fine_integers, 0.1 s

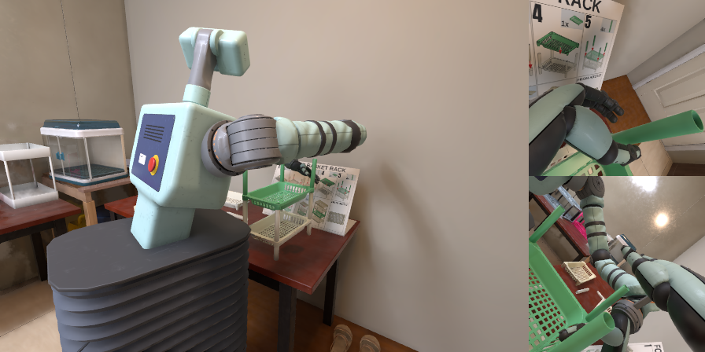R 582 16 933, -25 40 -88, -47 74 47, 25, tips 47 87 62, 22 120 82, 4 129 86. L 601 -4 858, -41 -89 -21, -80 23 56, 42, tips 12 -12 105, 20 -67 105, 5 -66 105. Base. Camera -206 -651 1109, 63 74 -24, 77 -64 2
58167,1565,93333,8147,-28076,-7033,2462,4690,8734,6239,2222,12031,8172,390,12881,8593,60143,-448,85756,13780,-11544,3846,4195,1228,-1202,10457,1963,-6667,10511,530,-6646,10546,0,0,0

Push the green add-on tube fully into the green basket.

57748,1416,92169,7790,-28220,-7068,2492,4696,8683,6276,2221,12025,8179,375,12961,8518,60868,465,86179,13390,-11927,3403,4195,1228,-1214,10458,1961,-6689,10513,575,-6691,10541,-1,-7,2
